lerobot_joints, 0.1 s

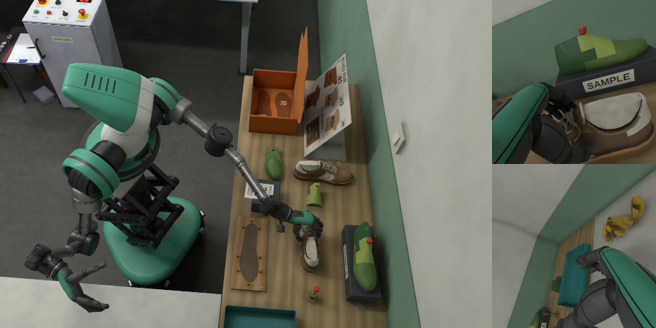R joints 8 21 76 133 77 -87 81, 343 -487 296, 81 58 3, 56 -77 -31, 96, tips 15 -12 123, 21 106 124, 4 106 125, -13 107 122, -28 104 102. L joints 87 -2 -75 30 20 -55 93, 806 76 69, 43 -11 -90, -74 -61 -28, 53, tips 15 -13 124, 21 -79 125, 4 -82 125, -12 -82 122, -27 -83 111. Torso joints 218. Base. Camera 862 -655 1513, -24 52 -82, 88 48 4
{"right_j1.pos": 7.7, "right_j2.pos": 20.8, "right_j3.pos": 76.2, "right_j4.pos": 133.0, "right_j5.pos": 77.2, "right_j6.pos": -87.3, "right_j7.pos": 80.6, "right_grip.pos": 100, "right_thumb_x.pos": 14.9, "right_thumb_y.pos": -12.0, "right_thumb_z.pos": 123.1, "right_index_x.pos": 21.1, "right_index_y.pos": 105.6, "right_index_z.pos": 124.2, "right_middle_x.pos": 3.9, "right_middle_y.pos": 106.3, "right_middle_z.pos": 125.3, "right_ring_x.pos": -12.6, "right_ring_y.pos": 106.7, "right_ring_z.pos": 121.6, "right_little_x.pos": -28.1, "right_little_y.pos": 104.4, "right_little_z.pos": 102.2, "left_j1.pos": 86.6, "left_j2.pos": -1.5, "left_j3.pos": -75.4, "left_j4.pos": 29.7, "left_j5.pos": 19.6, "left_j6.pos": -55.1, "left_j7.pos": 92.7, "left_grip.pos": 55, "left_thumb_x.pos": 15.3, "left_thumb_y.pos": -12.6, "left_thumb_z.pos": 124.2, "left_index_x.pos": 20.9, "left_index_y.pos": -79.3, "left_index_z.pos": 125.2, "left_middle_x.pos": 4.2, "left_middle_y.pos": -82.1, "left_middle_z.pos": 125.3, "left_ring_x.pos": -12.2, "left_ring_y.pos": -82.5, "left_ring_z.pos": 121.5, "left_little_x.pos": -26.5, "left_little_y.pos": -83.0, "left_little_z.pos": 110.8, "t1.pos": 218.0, "forward.pos": 0.0, "left.pos": 0.0, "turn_left.pos": 0.0}

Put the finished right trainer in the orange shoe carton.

{"right_j1.pos": 7.7, "right_j2.pos": 20.8, "right_j3.pos": 76.1, "right_j4.pos": 133.0, "right_j5.pos": 77.1, "right_j6.pos": -87.2, "right_j7.pos": 80.6, "right_grip.pos": 100, "right_thumb_x.pos": 14.9, "right_thumb_y.pos": -12.0, "right_thumb_z.pos": 123.1, "right_index_x.pos": 21.1, "right_index_y.pos": 105.6, "right_index_z.pos": 124.2, "right_middle_x.pos": 3.9, "right_middle_y.pos": 106.3, "right_middle_z.pos": 125.3, "right_ring_x.pos": -12.6, "right_ring_y.pos": 106.7, "right_ring_z.pos": 121.6, "right_little_x.pos": -28.1, "right_little_y.pos": 104.3, "right_little_z.pos": 102.2, "left_j1.pos": 86.1, "left_j2.pos": -4.1, "left_j3.pos": -75.6, "left_j4.pos": 24.7, "left_j5.pos": 19.0, "left_j6.pos": -52.4, "left_j7.pos": 92.9, "left_grip.pos": 47, "left_thumb_x.pos": 15.3, "left_thumb_y.pos": -16.6, "left_thumb_z.pos": 124.2, "left_index_x.pos": 20.9, "left_index_y.pos": -74.3, "left_index_z.pos": 125.2, "left_middle_x.pos": 4.2, "left_middle_y.pos": -77.1, "left_middle_z.pos": 125.3, "left_ring_x.pos": -12.2, "left_ring_y.pos": -77.5, "left_ring_z.pos": 121.5, "left_little_x.pos": -27.5, "left_little_y.pos": -90.5, "left_little_z.pos": 108.9, "t1.pos": 218.0, "forward.pos": 0.0, "left.pos": 0.0, "turn_left.pos": 0.0}
